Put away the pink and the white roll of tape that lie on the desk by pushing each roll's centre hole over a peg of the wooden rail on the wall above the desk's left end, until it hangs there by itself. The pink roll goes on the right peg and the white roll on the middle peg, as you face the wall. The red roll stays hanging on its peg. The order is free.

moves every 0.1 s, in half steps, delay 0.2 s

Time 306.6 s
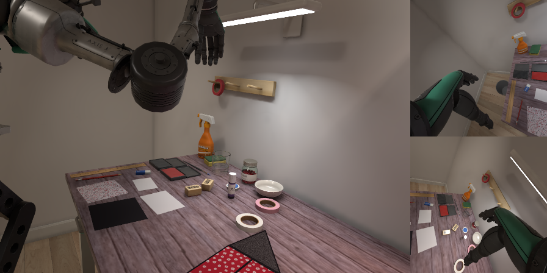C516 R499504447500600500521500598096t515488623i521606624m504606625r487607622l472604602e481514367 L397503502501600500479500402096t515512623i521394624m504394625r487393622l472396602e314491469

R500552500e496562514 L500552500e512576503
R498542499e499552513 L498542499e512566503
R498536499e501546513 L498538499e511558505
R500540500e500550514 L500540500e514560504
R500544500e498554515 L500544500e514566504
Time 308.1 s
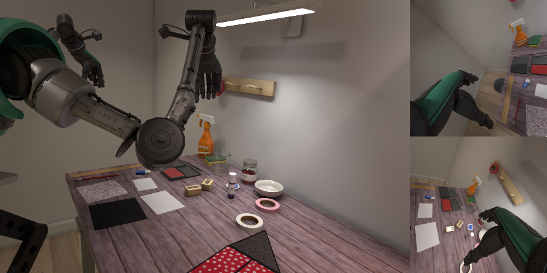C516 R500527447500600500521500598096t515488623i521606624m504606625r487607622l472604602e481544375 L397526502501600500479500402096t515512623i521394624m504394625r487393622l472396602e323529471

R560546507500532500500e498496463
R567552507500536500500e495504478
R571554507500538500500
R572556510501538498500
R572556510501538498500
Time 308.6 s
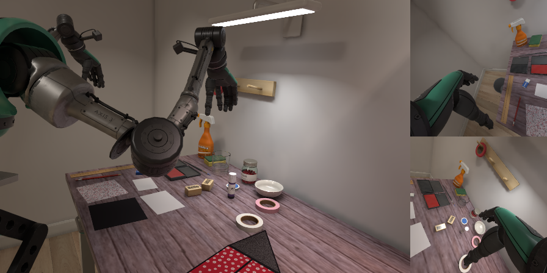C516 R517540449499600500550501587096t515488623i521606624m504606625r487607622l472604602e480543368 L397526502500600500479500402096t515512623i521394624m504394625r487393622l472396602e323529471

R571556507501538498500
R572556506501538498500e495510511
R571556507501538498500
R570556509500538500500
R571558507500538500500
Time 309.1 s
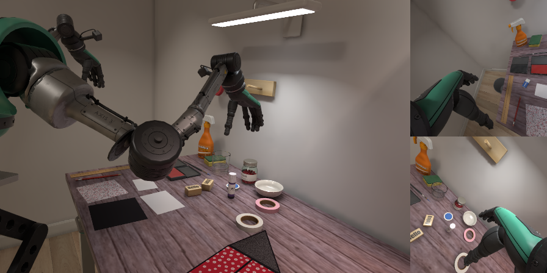C516 R534554450499600500574500567096t515488623i521606624m504606625r487607622l472604602e479545370 L397526502500600500479500402096t515512623i521394624m504394625r487393622l472396602e323529471

R571560507501538498500
R568566508501538498500
R562574507501536498500
R553582506499532497500
R537588505499528497500
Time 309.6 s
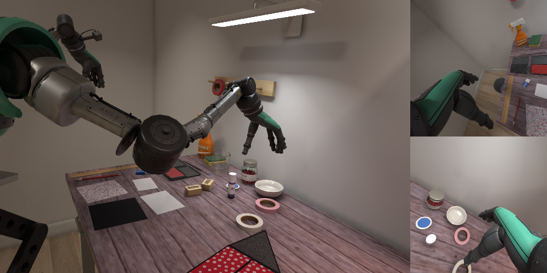C516 R552571452499600500592501539096t515488623i521606624m504606625r487607622l472604602e481543376 L397526502500600500479500402096t515512623i521394624m504394625r487393622l472396602e323529471

R526590504501524498500
R514592504501520498500
R505590503501514498500
R501578503501510498500
R500562500501510498500
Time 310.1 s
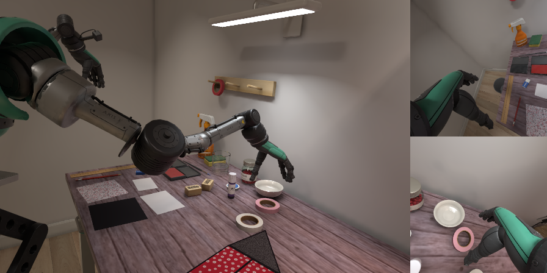C516 R558596453499600500598501519096t515488623i521606624m504606625r487607622l472604602e477549384 L397526502500600500479500402096t515512623i521394624m504394625r487393622l472396602e323529471

R499536502
hold
hold
hold
hold
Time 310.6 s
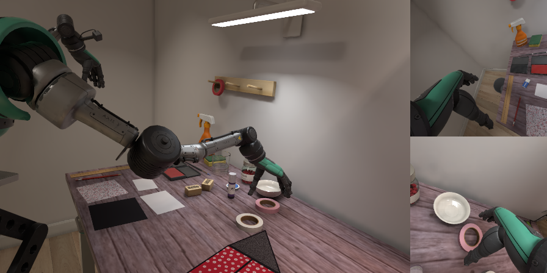C516 R558604453500600500599500515096t515488623i521606624m504606625r487607622l472604602e476551386 L397526502500600500479500402096t515512623i521394624m504394625r487393622l472396602e323529471

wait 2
R499512497t500501500r500497500l500498501
R499524497t500510503i500495502m500497501
R501534498t500502501i500498501m500498500r500498500l500499501
R502536501i500498501m500497500r500499500l500499500
R500534500t500498499
R500526500
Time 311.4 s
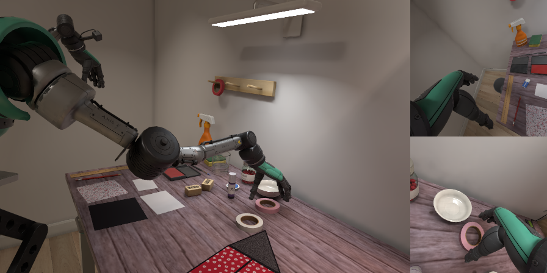C516 R558611453500600500599500515096t515492624i521603625m504604626r488604622l472602603e475553388 L397526502500600500479500402096t515512623i521394624m504394625r487393622l472396602e323529471

R500514500
hold
hold
hold
hold
hold
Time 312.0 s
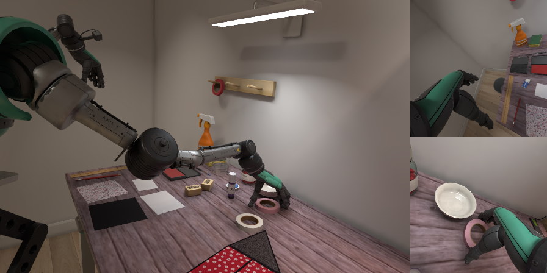C516 R558615453500600500599500515096t515491624i521603625m504603625r488603622l473599605e474553389 L397526502500600500479500402096t515512623i521394624m504394625r487393622l472396602e323529471

hold
Rt500506501i500494500m500495500r500495500l500494503
Rt500511501i500489500m500489500r500489500l500489504
Rt500511501i500489500m500488500r500488500l500488503
Ri500489500m500488500r500488500l499494501
Rt500494499i500501500r500488500l499500499
Rt500499500i500498500m500501500r500498500l499507498
Rt500511503i500495501m500501500
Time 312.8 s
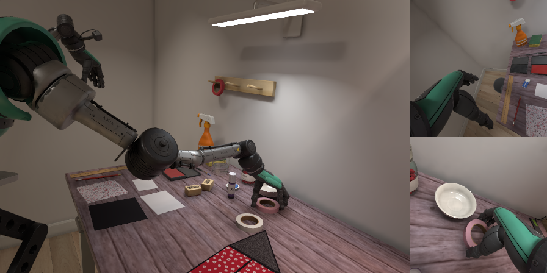C516 R558614453500600500599500515075t515499625i521590626m504590625r488586622l473583611e474553389 L397526502500600500479500402096t515512623i521394624m504394625r487393622l472396602e323529471

Rt501523501i500486500m500495499r500501500l499503498
Rr500498500
Rt500517500
Ri499488500
Rt500517500m500494500r500499500l499503498
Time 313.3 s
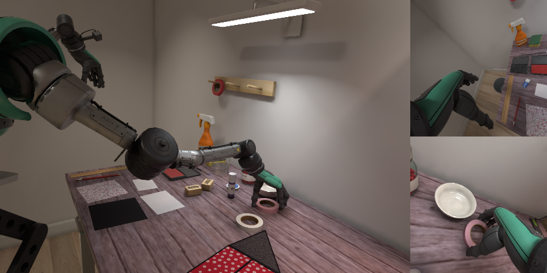C516 R558615453500600500599500515071t515503626i521588626m504589625r488585622l473583611e474553389 L397526502500600500479500402096t515512623i521394624m504394625r487393622l472396602e323529471

Rl499503498
R500488500
R498464499500498496500
R498438499502496489500
R496420500503496488500i500488499m500493499r500499500l499503498
R491412504506494487500
R487408509505494484500e511486460
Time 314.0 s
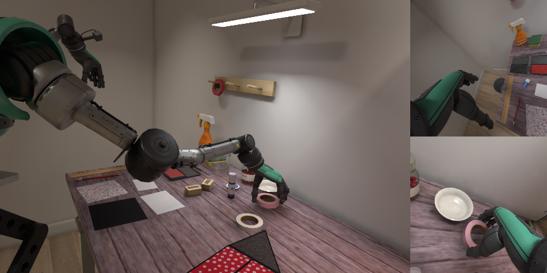C516 R558603453506600502598494517070t515503626i521587626m504589625r488585622l473583611e475552383 L397526502500600500479500402096t515512623i521394624m504394625r487393622l472396602e323529471

R482410517506494480500e510488466
R477412525508492477500e504492474
R468416534509490475500
R463418543509488470500
R458424547510488469500
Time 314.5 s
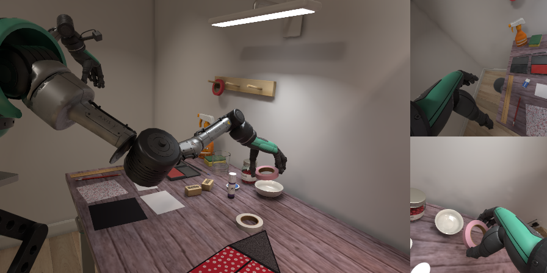C516 R554579459525596509594473523070t515502626i521587625m504588625r488585622l473583611e477550374 L397526502500600500479500402096t515512623i521394624m504394625r487393622l472396602e323529471

R456428550510490469500
R454432554510490469500t500518500m501495500l499503498
R454432554510488469500
R456432555512488467500e502498511
R457434553512488467500
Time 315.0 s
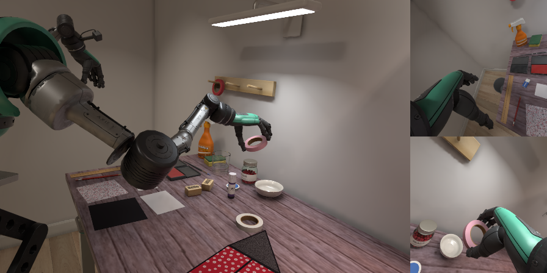C516 R544561471548585520581448527070t515502626i521587625m504589625r488585622l473583611e476552375 L397526502500600500479500402096t515512623i521394624m504394625r487393622l472396602e323529471

R455434552510488469500
R455434552510488469500
R457434553512488467500
R458434554512488467500
R466434554512488467500e500496533
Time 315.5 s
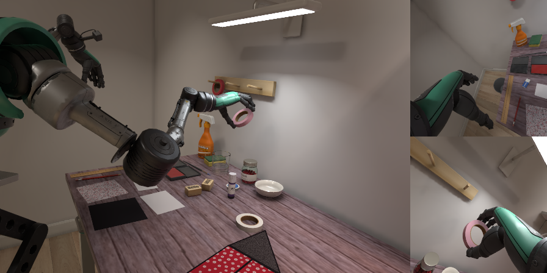C516 R533542486568565534558424529070t515502625i521587625m504589625r488585622l473582611e476552381 L397526502500600500479500402096t515512623i521394624m504394625r487393622l472396602e323529471

R474438555512488467500e501494536
R494446553510490469500e500494538
R519456552510490473500
R536466544510490478500
R542480534506492483500
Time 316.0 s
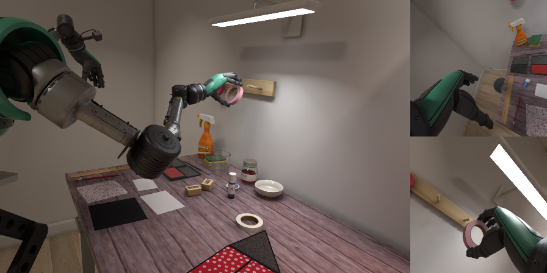C516 R527525502580539547530408525070t515502625i521587625m504589625r488585622l473582611e475551391 L397526502500600500479500402096t515512623i521394624m504394625r487393622l472396602e323529471

R533490519505496489500
R517496506
hold
hold
R498498499
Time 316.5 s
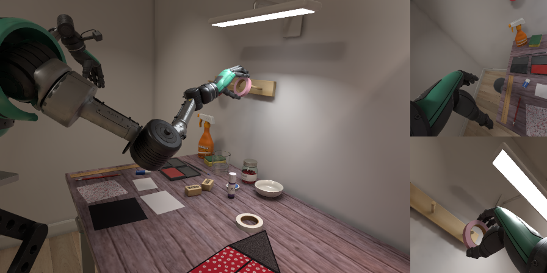C516 R535521508581528552519404522070t515502625i521587625m504589625r488585622l473583611e475550396 L397526502500600500479500402096t515512623i521394624m504394625r487393622l472396602e323529471

Rt502518501i499489500m500494500l499503498
hold
hold
R511502509
R523504517
R532508525500498500500t500517500l499503498
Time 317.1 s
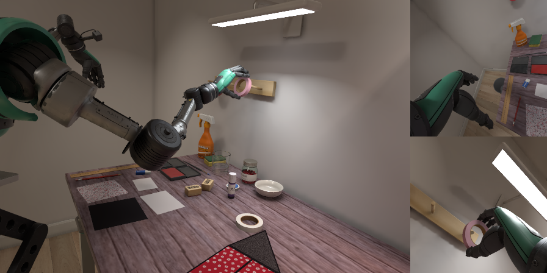C516 R535521509581528552519404522070t516502626i521587626m504588625r488584622l473582611e475550397 L397526502500600500479500402096t515512623i521394624m504394625r487393622l472396602e323529471

R534510529
R535510527
R534510524
R532512520
R529512518
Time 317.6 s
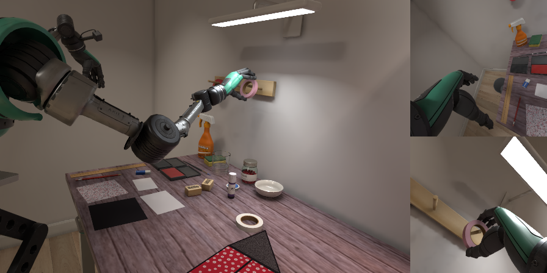C516 R545524516580528553519404523070t516502626i521587626m504588626r488584622l473582611e473547406 L397526502500600500479500402096t515512623i521394624m504394625r487393622l472396602e323529471

R525512516t499518500l499504498
R521508511501500498500
R512504508
hold
hold
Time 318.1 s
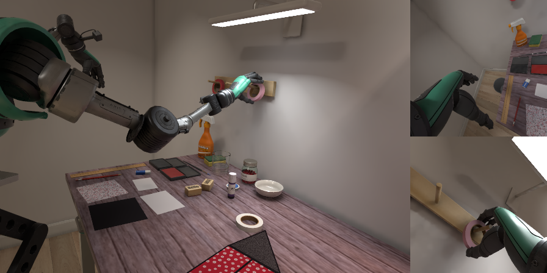C516 R551527520580527553518404522070t515502626i521587626m504588626r488584622l473582611e471543413 L397526502500600500479500402096t515512623i521394624m504394625r487393622l472396602e323529471

hold
hold
R498502499t500513501i500491500m500496500l500499500
Rt500504500i500497500m500499500l500501500
Rt500499500i500501500m500501500r500501500
Rt500499500i500502500m500501500r500502500l499504499
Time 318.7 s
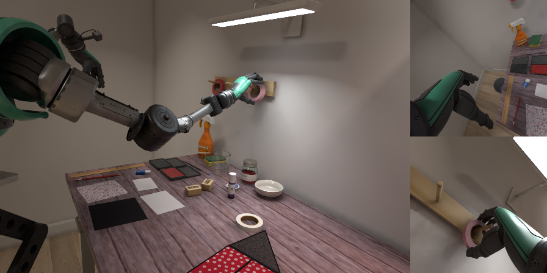C516 R550527520580527553518404522071t515502626i521587626m504589626r488584622l474580611e471544413 L397526502500600500479500402096t515512623i521394624m504394625r487393622l472396602e323529471

Rt500499500i500502500m500502500r500503500l500503499
Rt500499501i500502500m500503500r500503500l500503499
Rt500495500i500507500m500507500r500507500l499509498
Rt500491498i500512500m500514500r500518500l498518494
Rt500492498i500511500m500513500r500515500l499515495
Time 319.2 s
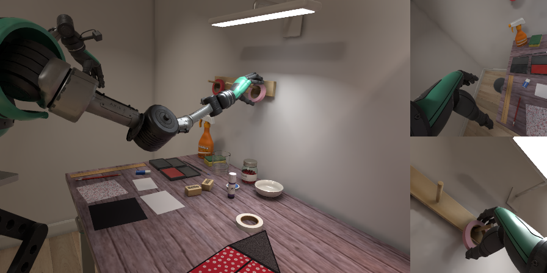C516 R550527520580527553518404522080t515497626i521592626m504593626r488589622l474583611e471544413 L397526502500600500479500402096t515512623i521394624m504394625r487393622l472396602e323529471

Rt500494498i499506499l499514494
Rt500497499i500504499r500505499l500508496
Rl499506497
Rt500499500
Rt500499500r500501500
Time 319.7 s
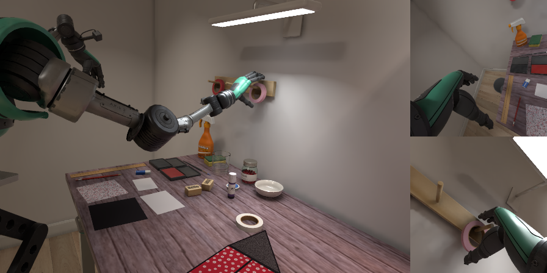C516 R550527520580527553518404522096t515489623i521603625m504606626r487606621l472603603e471544413 L397526502500600500479500402096t515512623i521394624m504394625r487393622l472396602e323529471

hold
R497498498499500502500
R478494486498502503500
R456490472497504508500
R438486460498504511500e509530444
R429484452496504514500
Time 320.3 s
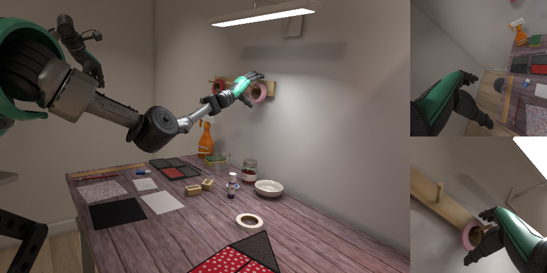C516 R547527518580529552520405523096t515488623i521605624m504606626r487607621l472604602e471547408 L397526502500600500479500402096t515512623i521394624m504394625r487393622l472396602e323529471

R428492442494506517500
R437502431493508522500
R460520422491512525500
R484538414491512530500e510504433
R500550410491514532500e508500432
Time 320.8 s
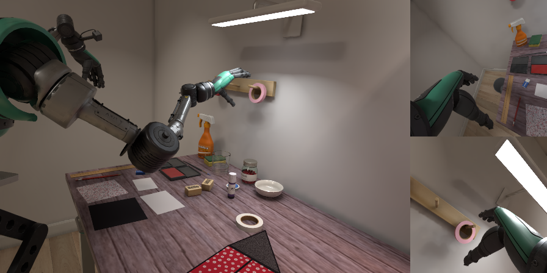C516 R530526503577544546536410525096t515488623i521605624m504606626r487607621l472604602e474553392 L397526502500600500479500402096t515512623i521394624m504394625r487393622l472396602e323529471

R510554409490514534500
R518556409488514533500
R518558409488514533500
R518558409490514534500
R518558409490516534500
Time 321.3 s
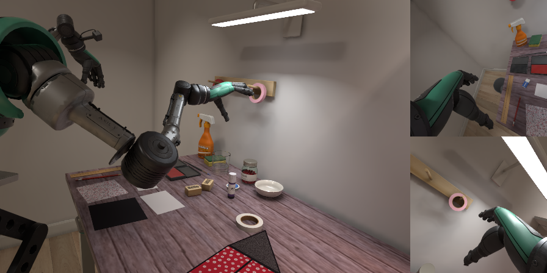C516 R532542476564571531565429527096t515488623i521605624m504606626r487607621l472604602e474554374 L397526502500600500479500402096t515512623i521394624m504394625r487393622l472396602e323529471

R519558410490516534500e480516457
R519560410488514533500e479514458
R518560409490514531500e477514462
R518558409491514532500e477514466
R517560414491514532500e478512472
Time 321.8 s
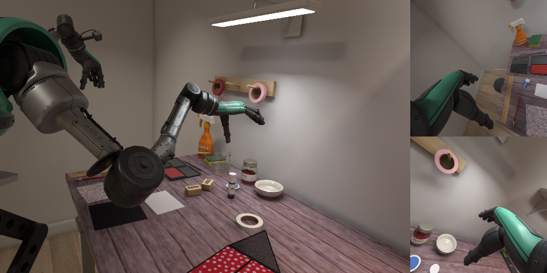C516 R535557454545588518585452523096t515488623i521605624m504606626r487607621l472604602e468559362 L397526502500600500479500402096t515512623i521394624m504394625r487393622l472396602e323529471

R517566421490514531500
R516574430489512529500
R513580442490512527500
R511586457492510523500
R508588472494508520500e492508497
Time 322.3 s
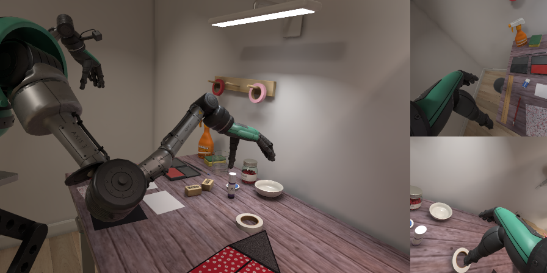C516 R538575432520598507597480515096t515488623i521605624m504606626r487607621l472604602e462562357 L397526502500600500479500402096t515512623i521394624m504394625r487393622l472396602e323529471

R504590486495508518500e493508503
R503588495496506514500e495508511
R503578499496504510500
R503566499497504508500
R500538500
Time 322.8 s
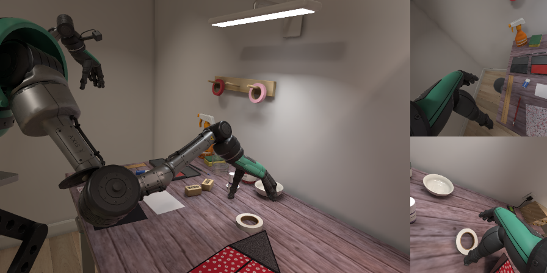C516 R539601426502600501600498508096t515488623i521605624m504606626r487607621l472604602e460564358 L397526502500600500479500402096t515512623i521394624m504394625r487393622l472396602e323529471

hold
hold
hold
hold
hold
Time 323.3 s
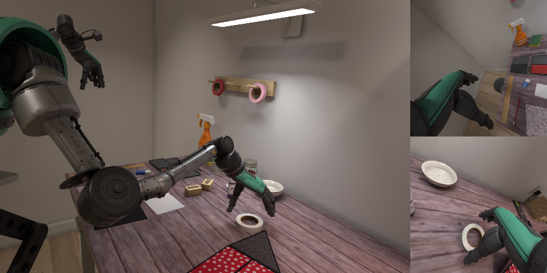C516 R539606426500600500600500507096t515488623i521605624m504606626r487607621l472604602e460565359 L397526502500600500479500402096t515512623i521394624m504394625r487393622l472396602e323529471

hold
R500510496499500502500t500501500i500499500r500496500l500498501
R500520493499502502500t500507502i499497501m500498500
R500526493t500503501r500498500
R500528496t500506502i500499501r500499500
R499526497t500499500i500501500m500498500
R498520499l500499500
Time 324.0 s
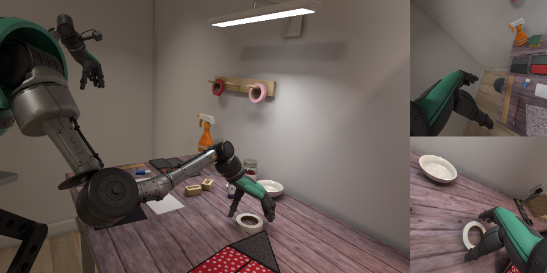C516 R539611425499600500600501506095t515493624i521602626m504604626r487604621l472602603e459566359 L397526502500600500479500402096t515512623i521394624m504394625r487393622l472396602e323529471

R500512500
Rl501499501
Rt500499500l501499501
hold
Rl500501500
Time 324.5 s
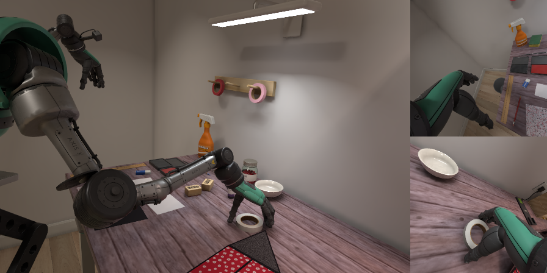C516 R539614424500600500600500506096t515491624i521603625m504602626r487603621l472601604e458567360 L397526502500600500479500402096t515512623i521394624m504394625r487393622l472396602e323529471

hold
Rm500501499
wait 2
Rt500506500i500494500m500494500r500494500l500495502
Rt500512500i500489500m500488500r500488500l500490504
Rt500512500i500489500m500486501r500488500l500489504
Rt499511500i500489500m500487501r500488500l499491502
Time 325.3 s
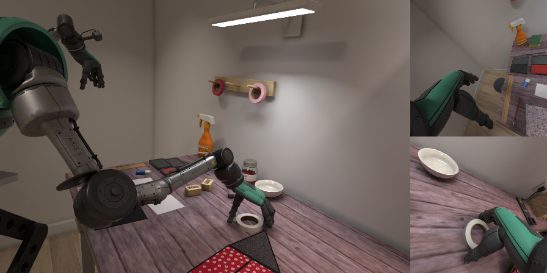C516 R539614424499600500600501506089t515495625i521598626m504600625r488599621l473597606e458567360 L397526502500600500479500402096t515512623i521394624m504394625r487393622l472396602e323529471

Rt499501500i500495500m500496501r500489500l499497500
Rt500510501i500498500m500499500r500498500l499504499
Rt501520500i500496500m500498499
Rt501527499i500492501m500496500r500503500
Rt501524499i500489501m500494500r500497500
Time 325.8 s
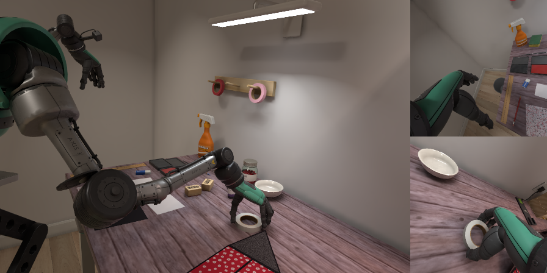C516 R539614424500600500600500506073t516503625i521591625m504592625r487587622l473587610e458567360 L397526502500600500479500402096t515512623i521394624m504394625r487393622l472396602e323529471

Ri500486501m500491500r500495500l500499500
Ri500486500l500499500
Rt500521498
hold
R498486499499498497500
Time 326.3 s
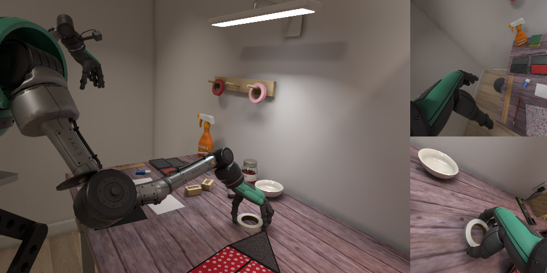C516 R539614424500600500600500506071t516506625i521591626m504592625r487587622l473585610e458567360 L397526502500600500479500402096t515512623i521394624m504394625r487393622l472396602e323529471

R498462499499494494500
R497438501499492490500
R496420502499490487500e510484478
R492412509497488486500t499521498i499489500r501496500e513482480
R490408520496486483500e516482486
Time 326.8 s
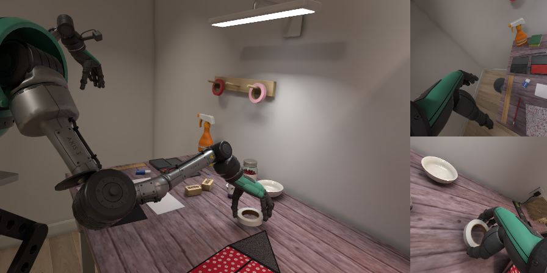C516 R539602425507600499599494512069t516506625i521589626m504591625r487586622l473584611e459565356 L397526502500600500479500402096t515512623i521394624m504394625r487393622l472396602e323529471

R487412532497484479500
R481418545496482476500
R474426559496480476500
R471436572496478476500
R470444580496478476500
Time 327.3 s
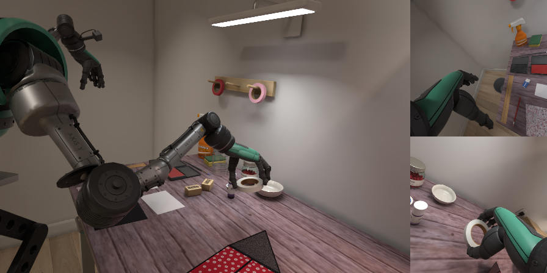C516 R536582433524597498594477525069t516506624i521589626m504591625r487586622l473584611e463561355 L397526502500600500479500402096t515512623i521394624m504394625r487393622l472396602e323529471

R468448587497480475500e534476529
R466450587497480475500
R466450587496478473500
R467452586496478473500
R467452586497478475500
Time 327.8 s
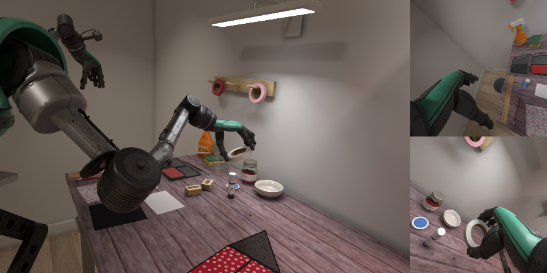C516 R528565458548588502578457546069t516506624i521589626m504591625r487586622l473584611e472555364 L397526502500600500479500402096t515512623i521394624m504394625r487393622l472396602e323529471

R467452586497478475500
R469452585497478475500
R469452585497478475500
R468452587497478475500
R468452587497478475500
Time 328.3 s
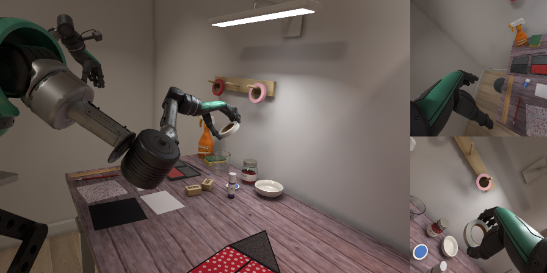C516 R520552482566574510554443561069t516506624i521589626m504591625r487586622l473584611e477550378 L397526502500600500479500402096t515512623i521394624m504394625r487393622l472396602e323529471

R468452587497478475500
R467452586497478475500e496494559
R468452587497478475500
R468454587497478475500
R471454586497476475500
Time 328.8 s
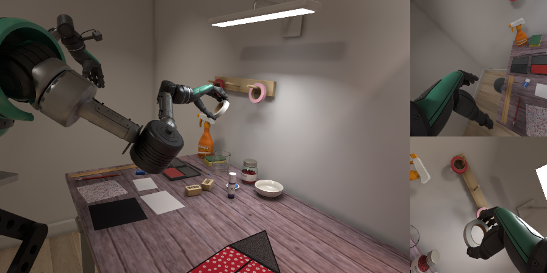C516 R513540503578559521529436571069t516506624i521589626m504591625r487586622l473585610e476548395 L397526502500600500479500402096t515512623i521394624m504394625r487393622l472396602e323529471

R477454585497476475500
R486456581497478475500t498522499i499489500m501493499
R504462576497478475500
R525468566496478476500
R539476551497480479500
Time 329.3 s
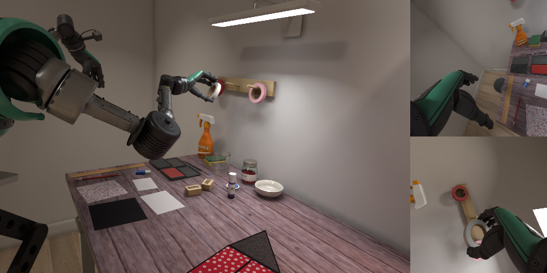C516 R507527526585540535499435576069t515506624i521589626m504591625r487586622l473585610e473545410 L397526502500600500479500402096t515512623i521394624m504394625r487393622l472396602e323529471

R544484535499484483500
R535490520499488490500
R516496508
hold
hold
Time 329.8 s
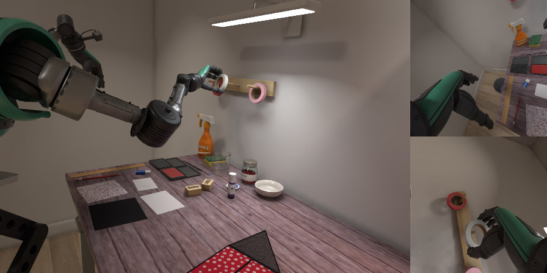C516 R516522537584528546479439576069t515505625i521589626m504591625r487586622l473585610e473540414 L397526502500600500479500402096t515512623i521394624m504394625r487393622l472396602e323529471

R500500500
Rt500522498i498489500r501496500
hold
hold
R509502508501500498500
R520504517
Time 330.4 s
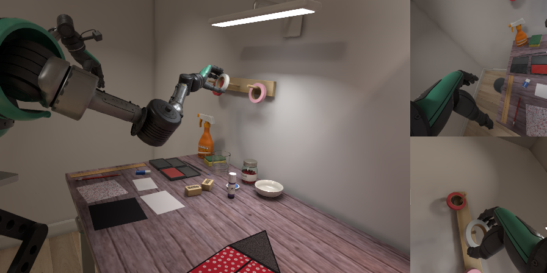C516 R516522538584528547478438576069t515506625i520589625m504591625r487586622l473585610e473540414 L397526502500600500479500402096t515512623i521394624m504394625r487393622l472396602e323529471

R529506526
R534508529
R534510529
R533510526
R532512520
